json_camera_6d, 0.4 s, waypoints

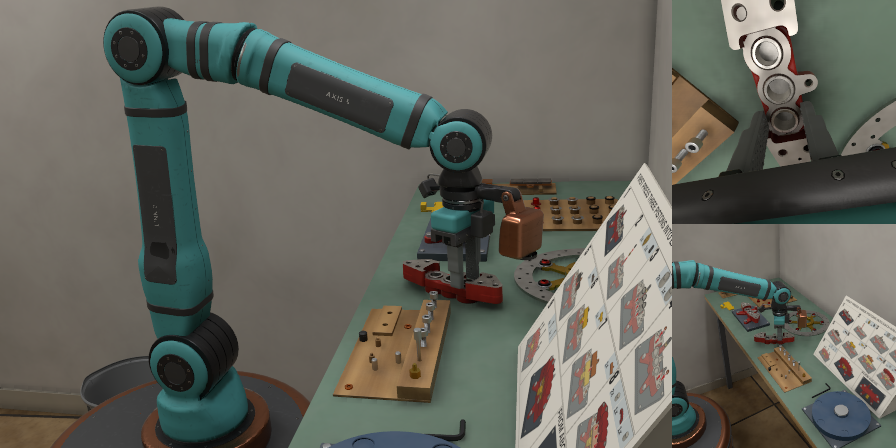R 209 84 1138, 8 94 32, 69 -29 66, 33. Camera 505, -9 -94 -32
{"arm": {"position": [0.209, 0.084, 1.138], "rotation": [-0.716, -0.168, 0.677, 0.693, -0.288, 0.661], "gripper": 0.033}}

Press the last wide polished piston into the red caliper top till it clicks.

{"arm": {"position": [0.207, 0.078, 1.136], "rotation": [-0.716, -0.169, 0.678, 0.693, -0.287, 0.661], "gripper": 0.033}}
